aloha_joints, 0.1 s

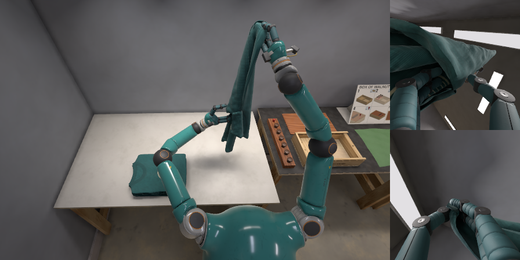R joints 160 45 -65 56 44 -45 -139, 576 -33 895, 86 27 42, 45 -3 -89, 0, tips 0 -7 145, 12 -1 145, -12 5 147. L joints 117 58 -94 77 -112 -76 57, 580 45 485, -10 -70 71, 9 70 70, 48, tips 0 33 146, 12 -32 147, -12 -33 147. Torso joints 406. Base. Camera -168 229 1201, 65 -1 -76, -2 -100 -1
[2.037, 1.014, -1.643, 1.340, -1.958, -1.329, 0.994, 0.38, 0.000, 0.033, 0.146, 0.012, -0.032, 0.147, -0.012, -0.033, 0.147, 2.794, 0.794, -1.127, 0.986, 0.768, -0.793, -2.425, 0.00, 0.000, -0.007, 0.145, 0.012, -0.001, 0.145, -0.012, 0.005, 0.147, 0.406, 0.000, 0.000, 0.000]

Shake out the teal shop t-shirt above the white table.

[2.034, 1.005, -1.644, 1.326, -1.961, -1.333, 0.997, 0.31, 0.000, 0.027, 0.146, 0.012, -0.027, 0.147, -0.012, -0.028, 0.147, 2.794, 0.793, -1.127, 0.985, 0.767, -0.793, -2.425, 0.00, 0.000, 0.024, 0.124, 0.012, -0.023, 0.131, -0.012, -0.023, 0.131, 0.406, 0.000, 0.000, 0.000]
